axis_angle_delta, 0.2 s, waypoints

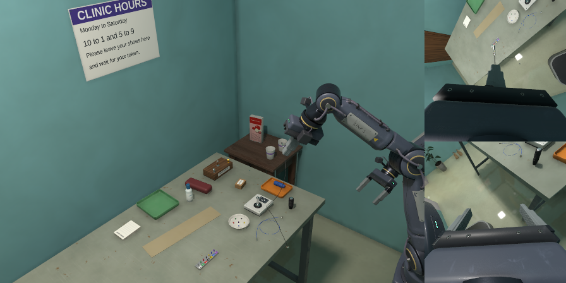R 419 -65 953, 22 72 -65, 89 -42 -16, 110. L 469 433 1380, 42 24 -87, -54 -71 -46, 0. Base. Camera -164 1189 1994, 70 -51 -50, -62 -78 -7

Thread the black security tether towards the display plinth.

right position: 0.0 0.0 0.0; rotation: 0.14 -0.99 -0.04 0.1
left position: 0.0 0.0 0.0
base: 0.3 -0.3 0.1
